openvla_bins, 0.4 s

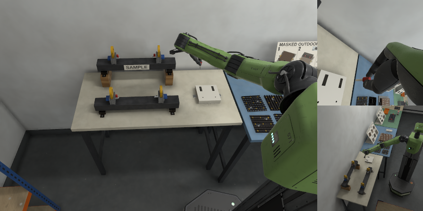R 236 -246 1184, 49 68 54, 35 -72 59, 0, tips 15 35 124, 16 56 126, 7 44 63, -10 42 56. Base. Camera 1006, 2 -64 -77

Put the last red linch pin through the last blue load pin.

128 128 128 128 128 128 0 128 128 128 128 128 128 128 128 128 128 128 128 128 128 134
